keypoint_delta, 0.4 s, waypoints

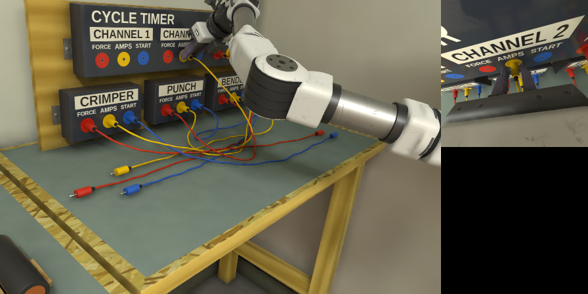R -74 152 1046, -57 65 50, 67 1 74, 26. Base. Camera 378, 4 38 93, 100 -9 0

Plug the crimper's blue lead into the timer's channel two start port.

R542475473492499495516500516
